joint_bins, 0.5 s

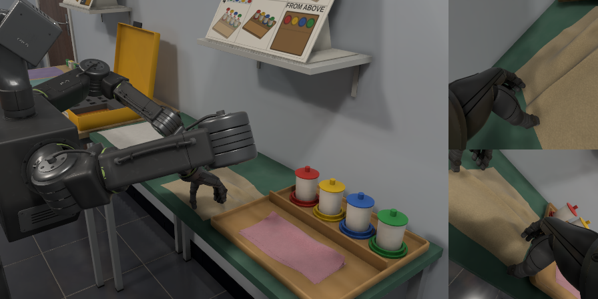R joints 110 36 -123 130 49 -69 107, 451 -98 35, 0 0 -100, 100 -1 0, 60, tips 12 3 104, 17 75 106, 4 76 105, -11 76 102, -23 76 91. L joints 101 34 -115 108 53 -62 88, 551 96 24, 0 0 -100, -100 1 0, 60, tips 12 -3 104, 18 -75 106, 3 -76 105, -11 -76 102, -23 -77 91. Torso joints 606. Base. Camera -100 -950 645, 53 74 -41, 81 -59 0

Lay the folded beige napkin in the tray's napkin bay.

125 120 131 86 143 149 98 188 128 128 128 128 128 128 128 128 128 128 128 128 128 128 128 128 128 128 128 128 128 128 190 128 128 128 128 128 128 128 128 128 128 128 128 128 128 128 129 128 128 128
